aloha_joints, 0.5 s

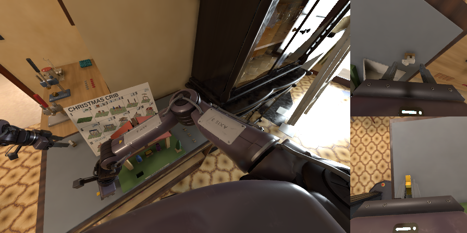R joints 81 -14 -114 82 -37 -2 80, 295 266 55, -12 48 -87, 97 26 1, 12. L joints 87 51 -121 44 -45 41 46, 606 482 82, 25 -34 -91, 80 60 0, 60. Torso joints 830. Base. Head -18 50. Camera 130 -19 676, 60 -19 -77, -30 -95 0
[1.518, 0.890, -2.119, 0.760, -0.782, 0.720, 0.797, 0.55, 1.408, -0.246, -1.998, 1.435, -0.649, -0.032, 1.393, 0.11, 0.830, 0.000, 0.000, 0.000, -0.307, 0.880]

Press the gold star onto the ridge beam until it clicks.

[1.522, 0.891, -2.119, 0.763, -0.784, 0.719, 0.796, 0.55, 1.463, -0.232, -1.976, 1.486, -0.663, -0.021, 1.438, 0.00, 0.829, 0.000, 0.000, 0.000, -0.307, 0.880]
